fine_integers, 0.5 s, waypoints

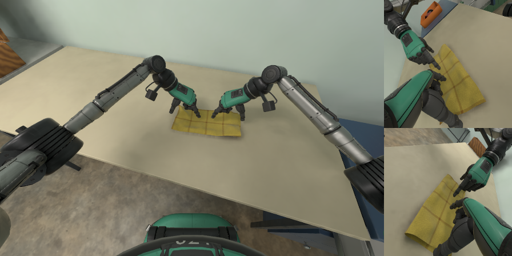R 519 -143 811, 3 -6 -100, 16 99 -5, 71, tips 15 -12 123, 15 105 123, 6 43 74, -10 40 66, -22 39 60. L 541 29 810, 5 6 -100, 15 99 7, 71, tips 15 12 123, 15 -106 124, 6 -44 74, -10 -41 65, -21 -40 59. Base. Head 0 45. Camera 148 0 1253, 58 0 -81, 0 -100 0
51901,-14322,81114,2435,30931,-869,7134,1463,-1207,12257,1493,10511,12346,641,4343,7432,-1005,4038,6567,-2163,3883,5980,54072,2906,81039,2275,30820,959,7138,1466,1173,12311,1502,-10569,12367,644,-4361,7407,-969,-4074,6545,-2098,-3957,5938,0,0,0,13,7862

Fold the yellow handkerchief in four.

51965,-14345,80358,2439,30928,-859,7108,1468,-1219,12253,1480,10472,12399,643,4330,7417,-1023,4131,6482,-2137,3879,5988,54117,2894,80268,2345,30826,922,7125,1459,1202,12362,1513,-10471,12413,641,-4360,7387,-971,-4068,6503,-2074,-3953,5941,-1,-2,3,18,7861
